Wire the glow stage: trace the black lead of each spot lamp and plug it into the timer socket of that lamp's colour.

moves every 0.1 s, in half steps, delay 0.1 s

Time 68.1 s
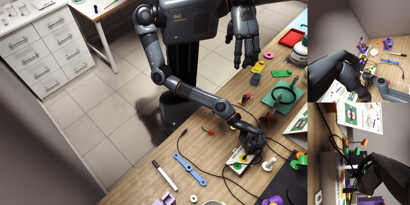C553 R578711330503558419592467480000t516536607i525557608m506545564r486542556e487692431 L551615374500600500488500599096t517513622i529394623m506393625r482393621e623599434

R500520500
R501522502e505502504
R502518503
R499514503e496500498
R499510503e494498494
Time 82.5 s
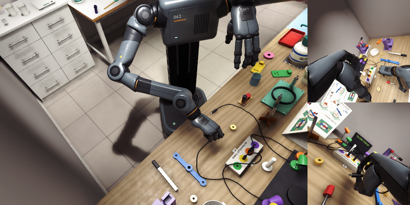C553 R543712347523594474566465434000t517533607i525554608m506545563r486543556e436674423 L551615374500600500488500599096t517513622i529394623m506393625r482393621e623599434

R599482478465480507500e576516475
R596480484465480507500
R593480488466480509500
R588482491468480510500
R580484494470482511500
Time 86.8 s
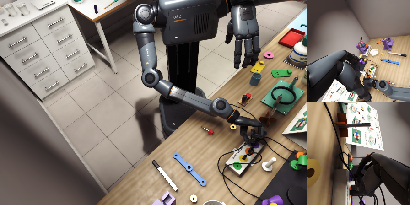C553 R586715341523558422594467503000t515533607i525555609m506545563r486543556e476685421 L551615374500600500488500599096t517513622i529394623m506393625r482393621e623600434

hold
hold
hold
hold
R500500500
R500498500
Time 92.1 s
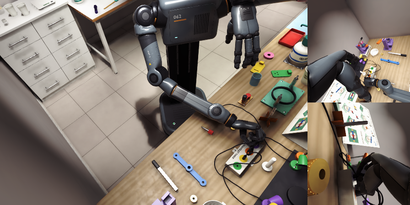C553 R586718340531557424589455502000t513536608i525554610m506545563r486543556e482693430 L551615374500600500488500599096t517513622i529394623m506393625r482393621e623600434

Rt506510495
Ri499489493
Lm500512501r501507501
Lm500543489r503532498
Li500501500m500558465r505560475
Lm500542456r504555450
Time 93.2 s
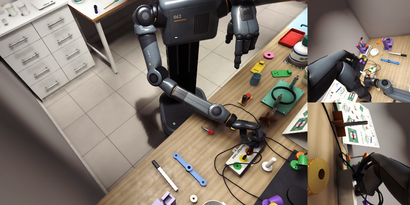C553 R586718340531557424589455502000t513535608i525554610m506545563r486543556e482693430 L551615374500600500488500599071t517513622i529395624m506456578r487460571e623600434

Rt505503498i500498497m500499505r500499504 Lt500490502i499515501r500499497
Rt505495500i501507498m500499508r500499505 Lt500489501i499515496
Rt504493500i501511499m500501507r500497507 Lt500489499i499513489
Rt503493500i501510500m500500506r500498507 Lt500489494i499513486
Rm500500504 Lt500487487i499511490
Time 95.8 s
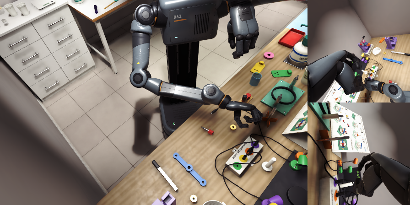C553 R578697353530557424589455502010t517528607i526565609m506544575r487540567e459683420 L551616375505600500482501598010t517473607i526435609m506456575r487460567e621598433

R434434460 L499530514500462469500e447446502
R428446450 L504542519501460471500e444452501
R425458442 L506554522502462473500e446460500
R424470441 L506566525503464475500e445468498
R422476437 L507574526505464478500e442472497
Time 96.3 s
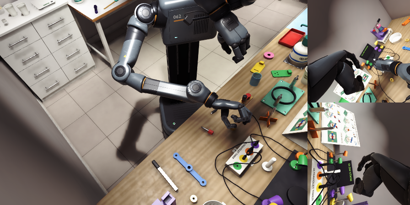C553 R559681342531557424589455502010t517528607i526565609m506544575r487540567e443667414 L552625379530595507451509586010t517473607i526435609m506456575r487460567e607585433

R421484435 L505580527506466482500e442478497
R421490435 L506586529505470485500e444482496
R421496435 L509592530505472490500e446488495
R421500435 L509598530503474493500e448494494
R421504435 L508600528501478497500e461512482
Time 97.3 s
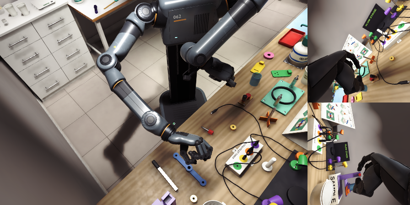C553 R517679307531557424589454502010t517528607i526565609m506544575r487540567e432652414 L556676395534590529417514554010t517473607i526435609m506456575r487460567e586587425

R479502485 L503596517488494519500
L504590514486496523500
L504584514482498525500
L502578511479500527500e516522492
L502568508477502528500
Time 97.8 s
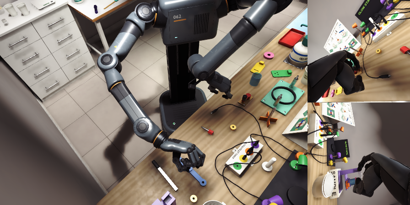C553 R512680303531557424589454502010t517528607i526565609m506544575r487540567e433651413 L557703399515597519412505547010t517473607i526435609m506456575r487460567e590599419

L501558506473504528500
R500500500 L500546504469504530500
L499534503466506530500
L499522503465506528500
L499514503469504526500
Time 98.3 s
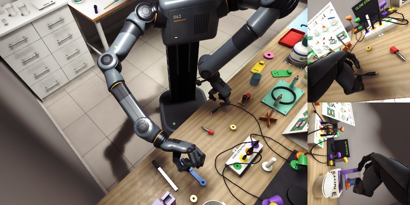C553 R512680303531557424589454502010t517528607i526565609m506544575r487540567e433652413 L556717399491600496414494550010t517473607i526435609m506456575r487460567e595602418

L498508501475504520500
L500506500482502513500
L500502500488502507500
L500500500
hold
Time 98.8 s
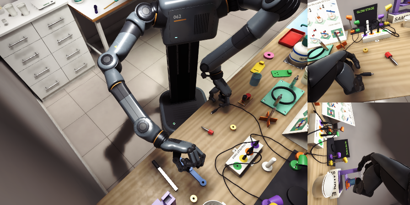C553 R512680303531557424589454502010t517528607i526565609m506544575r487540567e433652413 L555720399472592473417491556010t517473607i526435609m506456575r487460567e596604418

hold
hold
hold
L497512490
L494524483
L494532483
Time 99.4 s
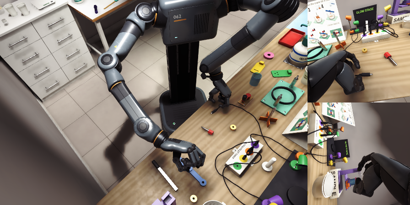C553 R512680303531557424589455502010t517528607i526565609m506544575r487540567e433652413 L555722398472592472418491556010t517473607i526435609m506456575r487460567e596605417

L495532484
L497530488
L498526492
L499520498
L500512500
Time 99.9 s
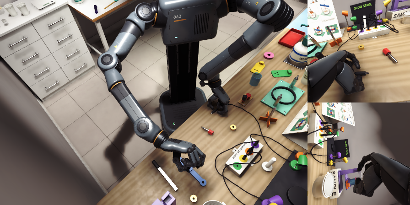C553 R512680303531557424589455502010t517528607i526565609m506544575r487540567e433652413 L553730394472592473418491556010t517473607i526435609m506456575r487460567e593612414

L501506502
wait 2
Lt500495500i499505500
hold
Li500505500
Li500505500
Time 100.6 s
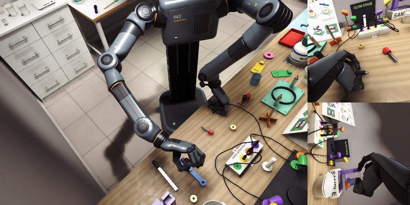C553 R512680303531557424589454502010t517528607i526565609m506544575r487540567e433652413 L553731394472592472417492556005t517469607i525439609m506456575r487460567e593614414

Li500505500
Lt500499500i500505500
Lt500501500i500501499
L500504500t500498499i500502498m500500498r500500498
L500502500t501495498i500505497m500500497r500500497
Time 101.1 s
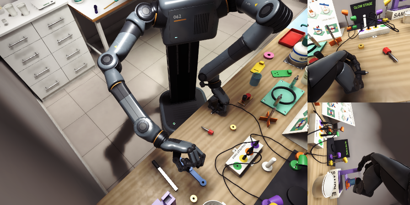C553 R512680303531557424589454502010t517528607i526565609m506544575r487540567e433652413 L554731394472592472417492556002t518468607i525444609m506456575r487460567e593614414

Lt501494498m500500497r500500497
Lt500494499m500500497r500500497
R500500500 Lm500500497r500500497
Li500505498m500500497r500500497
Lt501493498i500506498m500500497r500500497
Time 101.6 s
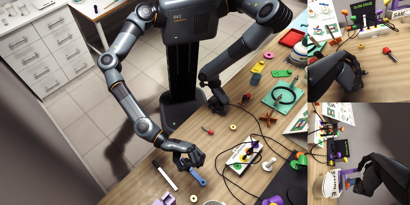C553 R512680303531557424589454502010t517528607i526565609m506544575r487540567e433652413 L553731394472592472418491556000t517467607i525445608m506456570r487460562e593614414

Li500506497m500500497r500500497
L500496500t501491496i499508495m500500497
L500490500500498500500t501490496i499509495m500500497r500499498
L500484500m500500497
L500480500t502494498i500505498m500499498r500499498
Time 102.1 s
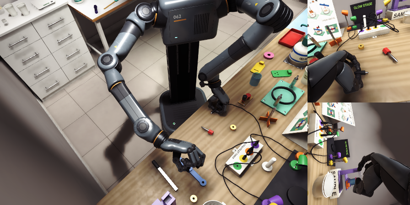C553 R512680303531557424589454502010t517528607i526565609m506544575r487540567e433652414 L553730394472592472417491556000t517467607i525445608m506456566r487459559e593613414

L500482500t502495499i500504499r500499499
L500488500r500499499
L500494500t502495498i500504498
Lr500499500
hold
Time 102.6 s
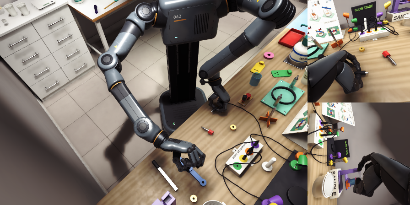C553 R512680303531557424589454502010t517528607i526565609m506544575r487540567e433652413 L553726394472592472417491555000t516467608i525445609m506455563r486458556e594610415

hold
L502478499502502496500
L501456495504506491500
L501438478509514480500
L503430463515522470500
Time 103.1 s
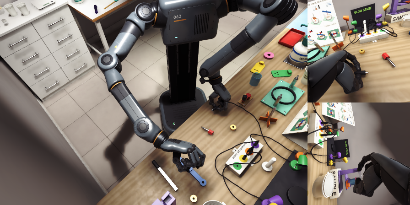C553 R512680303531557424589455502010t517528607i526565609m506544575r487540567e433652413 L554723394474593474418492556000t517467608i525445609m506455563r486457557e595605417

L506434445515524463500t502494497i500505497
L507446430516524460500t502495498
L506456417516524460500
L507464407516524460500
L508472402513524459500
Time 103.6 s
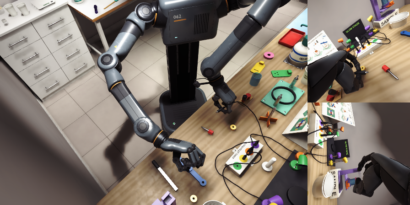C553 R512680303531557424589454502010t517528607i526565609m506544575r487540567e433652413 L556706378503599490432509573000t517467608i525445609m506455563r486457557e591594422

L509480399509524462500t501494497
L511484398507522461500t501493497i499506497
L511490398505522462500t501492496i499507496
L511496402503524463500t502491496i499508496
L511502407501526462500t502490495i499509495
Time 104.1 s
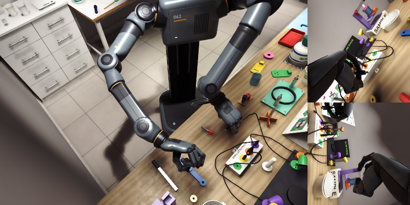C553 R512680303531557424589455502010t517528607i526565609m506544575r487540567e433652414 L560700350538592496455522587000t517467607i525445609m506455563r486457557e581601417

L509510415499528463500t503489495i499510494e466556483
L509518427498528466500e479560485
L510528440496530467500e487560487
L511534453496530470500e500558488
L510538470497530472500e508552490
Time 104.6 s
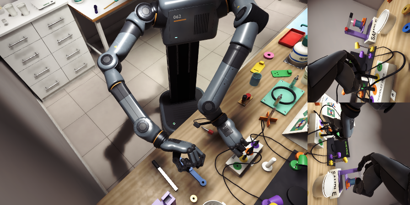C553 R511680303531557424589455502010t517528607i526565609m506544575r487540567e433652414 L564702328564575484487531594000t517467607i525445609m506455563r486457557e573616413

L509538483497530472500e513542494
L503534493498526478500e508528498
L502524499499516487500
L500514500499508494500t502492496i499506496
Lt502495498i500504498
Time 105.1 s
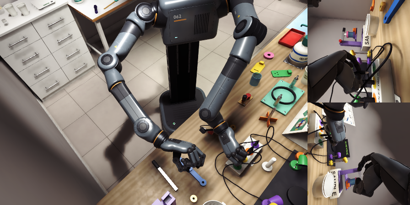C553 R512680303531557424589455502010t517528607i526565609m506544575r487540567e433652414 L566710323573560468515532593000t517467607i525445609m506455563r486457557e574626411

hold
L501500502
hold
Lt501495498i500506497
hold
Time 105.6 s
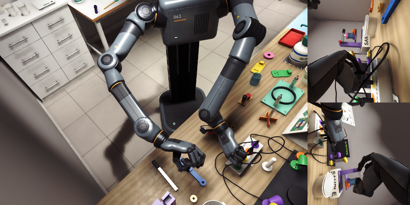C553 R512680303531557424589455502010t517528607i526565609m506544575r487540567e433652414 L566711323573559466517533593000t517467607i525445609m506455563r486457557e574626411

hold
hold
hold
hold
hold
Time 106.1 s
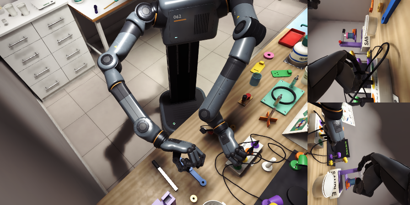C553 R512680303531557424589454502010t517528607i526565609m506544575r487540567e433652414 L566711322573559466517533593000t517467608i525445609m506455563r486457557e574626411

hold
hold
hold
hold
hold
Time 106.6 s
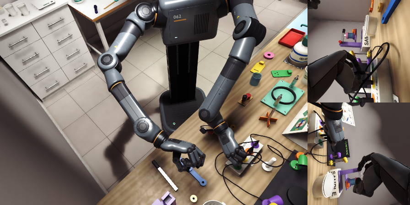C553 R512680303531557424589454502010t517528607i526565609m506544575r487540567e433652414 L566711322573559466517533593000t517467608i525445609m506455563r486457557e574626411

hold
L500506500
L500510500e505516497
L500512500e512520497
L501512497e508518498
L498508489e499516498
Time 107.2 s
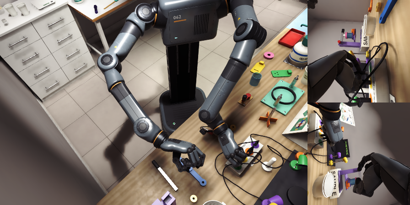C553 R511680303531557424589454502010t517528607i526565609m506544575r487540567e433652413 L566713322574559466516532593000t517467608i525445609m506455563r486457557e575629411

L497504483
L496502481
L496500481
L495500489
hold
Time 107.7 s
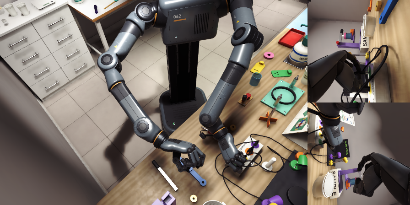C553 R511680303531557424589454502010t517528607i526565609m506544575r487540567e433651414 L565714318574559466517532593000t517467608i525445609m506455563r486457557e574633411

hold
L501498502
hold
hold
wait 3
L503500498
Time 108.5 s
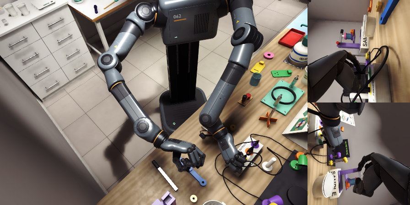C553 R512680303531557424589454502010t517528607i526565609m506544575r487540567e433651414 L565714318573559466517533593000t517467608i525445609m506455563r486457557e574633411

L504502495
L503506498
L498508501
L497508502
L497506502
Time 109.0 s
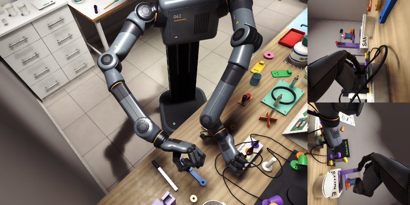C553 R512680303531557424589455502010t517528607i526565609m506544575r487540567e433651414 L566715317574559466517533593000t517467608i525445609m506455563r486457557e573634411

L495506503
L492506502t502493497i500507496
L490506503t502492497i499508496
L489506505t503491496
Lt503490496i499510495
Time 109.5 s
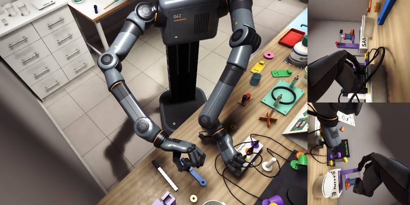C553 R512680303531557424589455502010t517528607i526565609m506544575r487540567e433651414 L564716318574559466517533593000t515467607i525445609m506455563r486457557e572635412

Lt503489495i499511493
Lt504488495
hold
hold
L499506505495502503500t505482491i499517489m500500501
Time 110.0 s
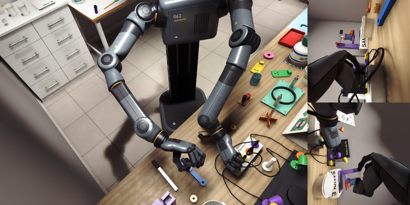C553 R512680303531557424589455502010t517528607i526565609m506544575r487540567e433651414 L564716318574559466517533593000t515466608i525445609m506455563r486457557e572635412

L500508507487502506500t506476486i498522483
L500512507487500506500t507475485i498523482
L500516507489500505500i498524481m500500499
L500520507493500504500
L498524508495500503500
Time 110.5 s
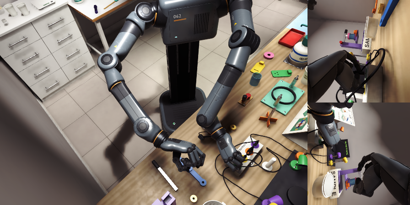C553 R511679303531557423589454502010t517528607i526565609m506544575r487540567e433651414 L564717318571557460516543589000t513463607i525445610m506455564r486457557e572636412

L500526507
L500530507
L501530509
L501532509
L501532509
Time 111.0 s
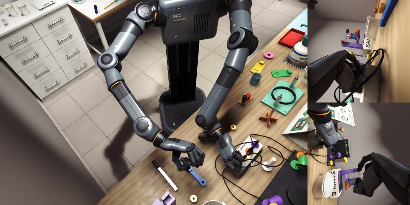C553 R511679303531557423589454502010t517528607i526565609m506544575r487540567e433651414 L564718319571556458515547587000t511461606i525445610m506455563r486457557e571638412

hold
hold
hold
L501532513
L504536514
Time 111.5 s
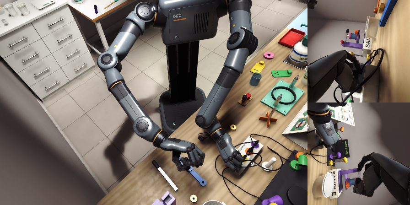C553 R511679303531557423589454502010t517528607i526565609m506544575r487540567e433651414 L564718319571556458515547587000t510461606i525445610m506455563r486457557e571639412

L506538510
L508538505
L502538503
L498536504
L496536509
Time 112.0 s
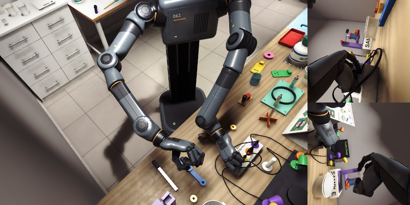C553 R511679303531556423589454502010t517528607i526565609m506544575r487540567e433651414 L564719318571557458515547587000t509460605i525445610m506455563r486457557e571640412

L497530514
L501530513
L505528511
L506528510
hold
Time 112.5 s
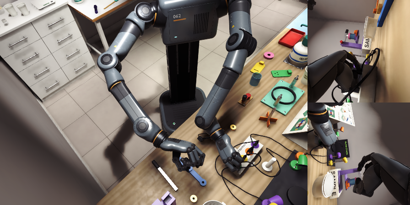C553 R511679303531557423589454502010t517528607i526565609m506544575r487540567e433651413 L564719319571556458515547587000t509459605i525444610m506455563r486457557e570640412

hold
L503518505t511483490i498525482
L500508500t510486493i498521486
L500500496t510489495i498518489
L500496496t510490496i499516490
L501496495t510491496i499515491
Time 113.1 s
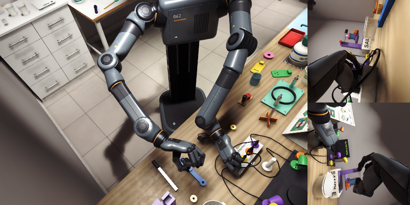C553 R512680303531557424589454502010t517528607i526565609m506544575r487540567e433651414 L563719318571557459515545588000t509461606i525445610m506455563r486457556e570639412

Lt509491496i499513492
Lt509491496
Li499511493
Lt508491497
L502498499
Lt508491497
L502496499t507493497i499509494
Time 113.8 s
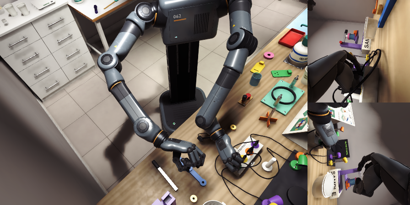C553 R512679303531557424589454502010t517528607i526565609m506544575r487540567e433651414 L563718318571557459515545588000t510464607i524447610m506455563r486457556e571639412

L502496499498500501500t507493498i499508495
Li499509494
Lt507491497i499510494
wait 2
Lt507492497i499508494m500500501
Lt506498498i500500496m500501505r500502504
